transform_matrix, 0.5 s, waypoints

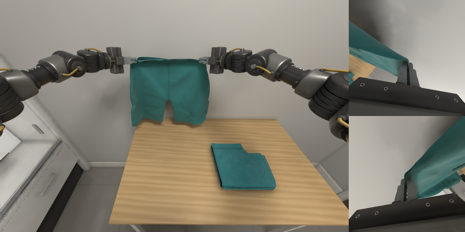R 841 -139 523, 75 61 -25, -31 -1 -95, 4. L 841 207 523, 71 -67 -23, 31 -1 95, 4. Base. Head 0 42. Camera 135 0 778, 74 0 -67, 0 -100 0
right matrix: 0.581 -0.310 0.753 0.841 -0.793 -0.008 0.609 -0.139 -0.183 -0.951 -0.250 0.523; gripper: 0.004
left matrix: 0.638 0.309 0.705 0.841 0.743 -0.006 -0.669 0.207 -0.203 0.951 -0.233 0.523; gripper: 0.004
base: 0.000 0.000 0.000
head: 0.001 0.733

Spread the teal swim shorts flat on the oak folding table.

right matrix: 0.570 -0.308 0.762 0.849 -0.800 0.004 0.600 -0.139 -0.188 -0.951 -0.245 0.489; gripper: 0.006
left matrix: 0.635 0.310 0.707 0.849 0.745 -0.004 -0.667 0.209 -0.204 0.951 -0.233 0.489; gripper: 0.005
head: -0.002 0.735
